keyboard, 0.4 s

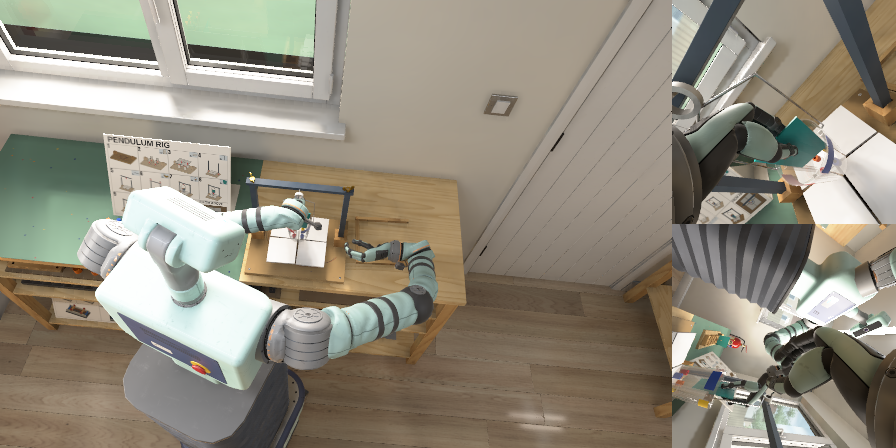R 135 1228 711, -75 25 61, -66 -33 -67, 22, tips 12 22 104, 20 56 105, 5 57 105. L -28 1284 840, -3 100 6, -7 6 -100, 0, tips 13 -33 105, 20 -45 105, 5 -45 105. Base. Camera 1486, 6 84 54, 100 -7 0

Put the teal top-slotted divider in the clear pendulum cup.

L> d1 f6
